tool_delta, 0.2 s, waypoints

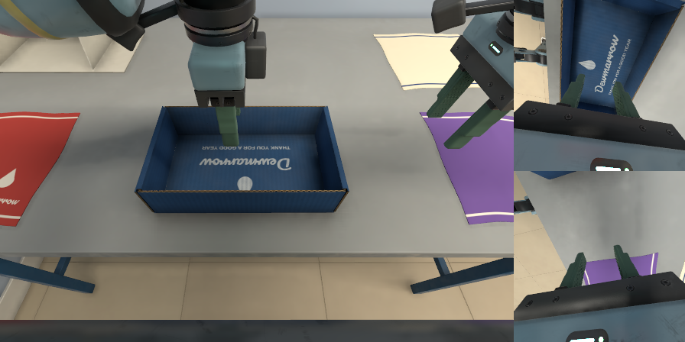R 265 235 237, -1 100 0, 0 0 100, 49. L -35 234 239, 1 100 0, 0 0 100, 49. Base. Head 0 56. Camera 364, 0 83 56, 100 0 0

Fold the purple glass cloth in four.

R500499500500500500500 L499500500500500500500 B502483500
